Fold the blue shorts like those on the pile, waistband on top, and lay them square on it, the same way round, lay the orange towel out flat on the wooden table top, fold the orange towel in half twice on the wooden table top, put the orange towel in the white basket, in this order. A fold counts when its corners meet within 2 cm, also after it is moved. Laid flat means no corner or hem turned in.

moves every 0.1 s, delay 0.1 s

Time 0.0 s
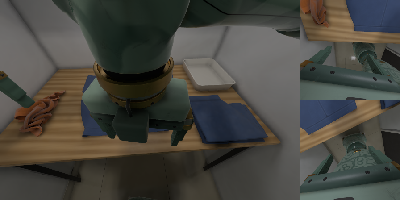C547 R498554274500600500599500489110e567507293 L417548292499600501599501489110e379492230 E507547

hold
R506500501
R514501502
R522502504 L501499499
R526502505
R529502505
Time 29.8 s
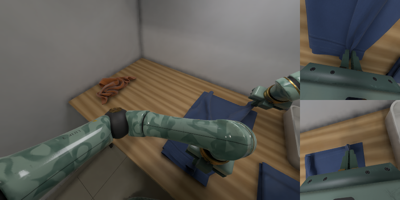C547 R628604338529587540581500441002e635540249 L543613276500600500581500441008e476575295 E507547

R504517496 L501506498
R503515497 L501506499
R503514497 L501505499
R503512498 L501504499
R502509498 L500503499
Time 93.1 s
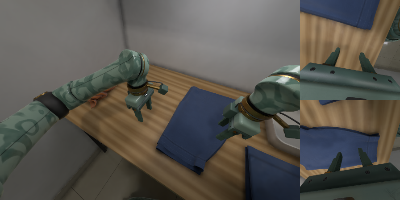C547 R564593298488599506452500412050e632541257 L495595318513599494452500412060e423567304 E507547

R490499512500495500500 L487500501500495500500e490501496 B497506477
R490499512500495500500 L488499501500495500500e490501496 B497507477
R490500513500495500500 L487499501500495500500e489500496 B497507477
R489499513500495500500 L486500500499495500500 B497507476
R489499512501495500500 L486500500499495500500 B497506476
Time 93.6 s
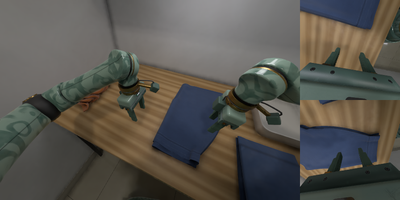C547 R559593304488599505460500409050e627542264 L489595319513599495460501408060e417568303 E507547

R489499512501495500500 L487499500500495500500 B497506475
R488499512500495501500 L487499500500495501500 B497507476
R488500512500496501500 L487500500500495501500 B497507476
R488500511500495500500 L486500500500496500500 B497507476
R489499510500495500500 L487499499500496500500 B497506477
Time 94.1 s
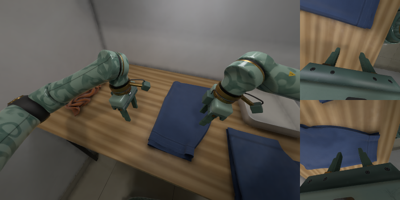C547 R552593312487599504469500405050e622542273 L480596319513599496470500405060e410567300 E507547

R488499511501496500500 L488499498500495500500 B497506477
R488499510501496500500 L488500499500495500500 B497506478
R489499509500495500500 L488500499500496500500 B497506479
R489499509500496500500 L488499498500496500500 B497506480
R489500509500496500500 L489499498500496500500e491502494 B497506480
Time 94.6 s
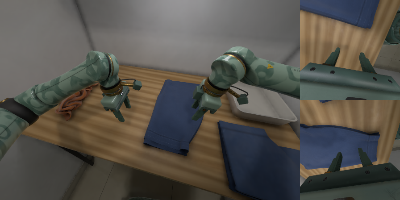C547 R545593317486599503478500402050e615541279 L474596319514599497478500403060e403566296 E507547

R490500507500496500500e490496509 L490500498500496500500 B497505481
R491499506501497500500 L491500498500496500500 B498504482
R491499506501497500500 L492499498500497500500 B498504484
R492500506500497500500 L492500498500497500500 B498504485
R492499506500497500500 L492500498500497500500 B498504487
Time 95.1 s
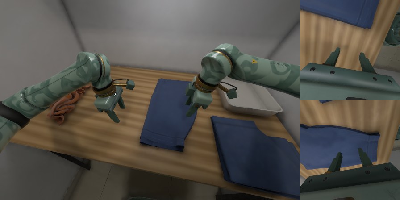C547 R540593321486599502484500401050e610540283 L468595318514599498485500401060e398566293 E507547

R493499505500498500500 L493499499 B498504488
R494499503500498500500 L495499499500498500500 B498503489
R495499502501498500500 L495500498 B499502491
R496500502 L496500498500499500500 B499502493
R497500502500499500500 L497500499500499500500 B499502494
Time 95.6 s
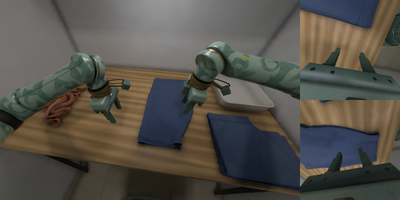C547 R536593324486599502488501401050e606539286 L465596317514599499488500401060e395565291 E507547

R497500501 L498499499500499500500 B500501496
L499499499
R500500500
hold
hold
R498500493 L506500496
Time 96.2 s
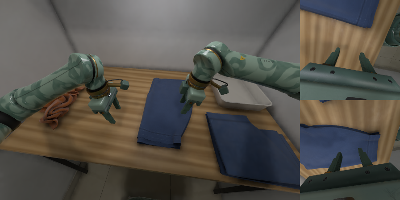C547 R536593324486599502489500401050e605539286 L464596317514599499489500401060e394565291 E507547

R496501487501500500500 L512500491501500500500
R495501483 L516500488
R494502480501500499500 L518501487502500500489
R493503478502500499500 L520502486
R493505477 L521503486502500500500
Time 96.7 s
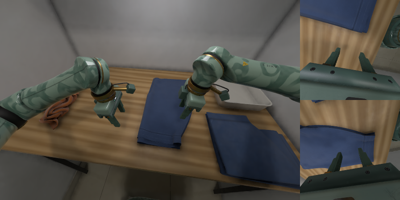C547 R534594318487599503489502401050e607540285 L471596313514599501490502401049e398566294 E507547

R493506477501500499500 L521504486
R493508477502500499500 L521506485502501500500e519507508
R493509478502500499500 L520507486e520509507
R494511479 L520508486502500500500e519508506
R495512481502500499500 L518510488502500501500e518508504
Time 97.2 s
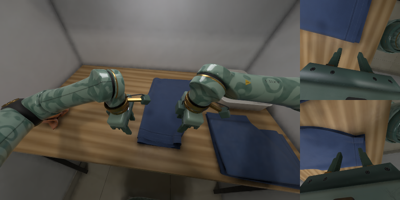C547 R530597305489599507489506401050e607543285 L483599305513599504489505401049e407568298 E507547

R495513483 L515511489502500500500e516509502
R495513486502500499500 L512511491502500500500e512510501
R496514489502501499500 L510512493502500500500
R498514491502501499500 L508512494502500500500
R498514493 L506512495502500500500
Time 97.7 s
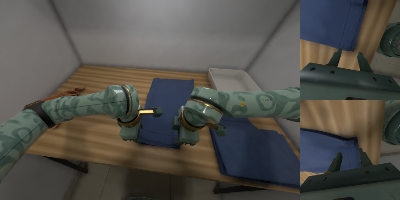C547 R527604297490599511489509401050e605547286 L490605301512599507489509401049e415573300 E507547

R499513496501500500500 L503512497502501500500
R499513498501500500500 L501512498502501500500
R500514499 L501513499501500500500
R500514499 L500514499
R500513500 L500513500e499514490
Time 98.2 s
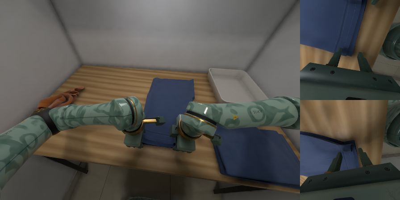C547 R527613295491599513488512401050e604551286 L492612299512599511488512401049e417579297 E507547

R500510500 L500510500
R500507499 L500507500
R500505500 L500505499
R500504500 L500504500
R500504500 L500503500
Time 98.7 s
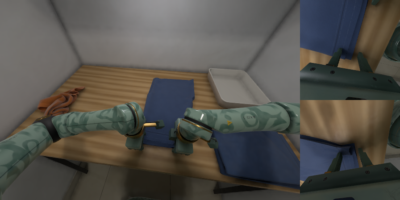C547 R527618295491599513488512401050e604555285 L492618299512599511488512401049e417584293 E507547

R500504500 L500503499
R500504499 L500503499
R500502499
hold
hold
R500501500501500500494 L500501501501500500495
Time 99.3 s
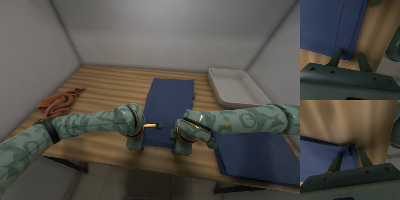C547 R527620295491599513488512401050e604556285 L492619299512599511488512401049e417585293 E507547

R500501501502500499489 L500501502502500500490
R500501502 L500501503
R500501503501500500493 L500501502501500499495
R501500504502500500500 L500501503502500499500
R501500503502500500495 L501500503502500500492
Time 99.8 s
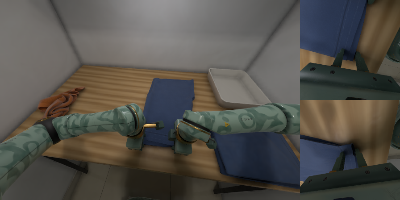C547 R527620296491599515488513402033e603555286 L492619300512598512488514402035e416585292 E507547

R500500503502500500500
R500500502501500500495 L500500502501500500497
R500500502501500500500 L500500503
R501500503502500500494 L500500502502500500494
R501500503 L501500502
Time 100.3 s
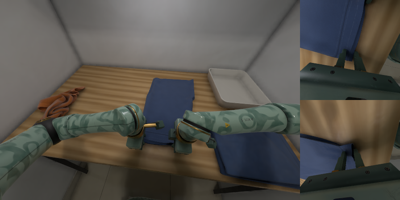C547 R527620297492598517488516402024e604555286 L493619301512598515488516402024e417585292 E507547

R500500502501500500494 L501500502501500499495
R500500502501500500500 L500500503501500499500
R501500502502500500495 L500500502501500500495
R501500503 L500500502502500500500
R501500503501500499500 L500500502
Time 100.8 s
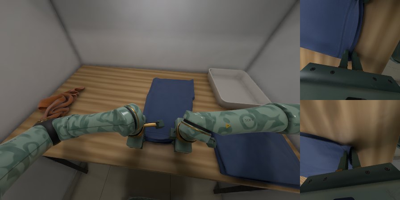C547 R527619299491598520489519403012e604555286 L493619303513598518488519403012e417586292 E507547

R500500502501500499500 L500500502501500500500
R500500502501500500494 L500500503501500500494
R501500502502500500494 L500500503501500500494
R501501502 L500500502501500500495
L500500501501500500495
